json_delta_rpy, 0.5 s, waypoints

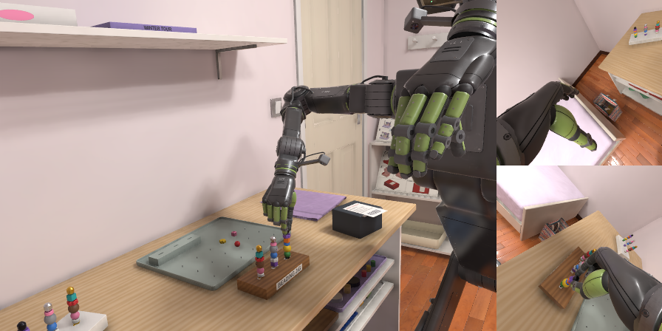R 358 -275 115, 0 0 -100, 83 56 0, 3, tips 17 34 125, 16 59 126, 6 45 75, -10 41 67, -21 39 60. L 509 228 404, 0 0 -100, -100 0 0, 96, tips 15 12 123, 21 -106 124, 4 -106 125, -13 -107 122, -28 -104 102. Base. Camera 934 502 511, -51 -83 -22, -84 53 -7

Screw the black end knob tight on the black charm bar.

{"right": {"position": {"x": -0.2, "y": -0.1, "z": -0.4}, "grip": 0.05, "thumb": {"thumb_x": -13.4, "thumb_y": 0.6, "thumb_z": 0.0}, "index": {"index_x": 11.2, "index_y": 1.2, "index_z": 0.0}, "middle": {"middle_x": 0.0, "middle_y": -0.1, "middle_z": 0.0}, "little": {"little_x": 0.2, "little_y": 0.0, "little_z": 0.1}}, "left": {"position": {"x": -0.1, "y": -0.2, "z": 0.1}, "rotation": {"roll": 0.0, "pitch": -0.1, "yaw": 0.0}}}
